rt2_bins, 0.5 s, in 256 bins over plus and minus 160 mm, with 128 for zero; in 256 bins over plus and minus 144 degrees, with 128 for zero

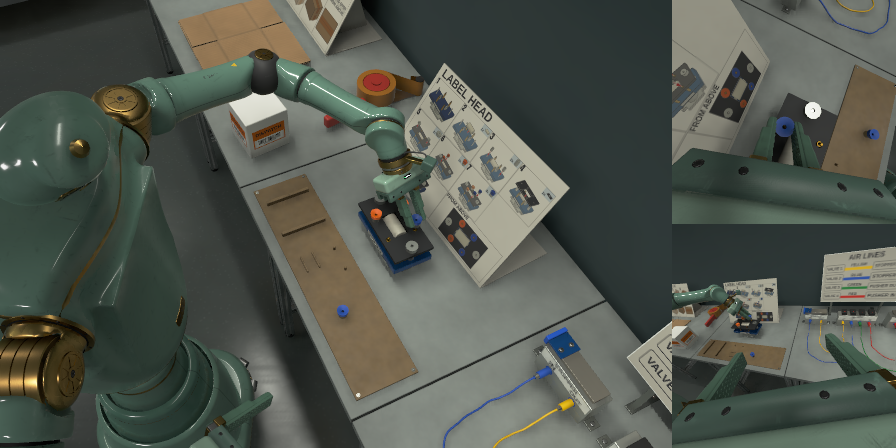R 416 -321 1261, 64 65 -41, 73 -68 5, 110. L 619 224 978, 35 -42 -83, -77 -64 0, 22. Base. Camera 473 -530 2000, -2 58 -81, 100 3 0

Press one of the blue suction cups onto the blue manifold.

0 128 128 128 128 128 128 0 129 127 117 128 128 128 255 128 128 128
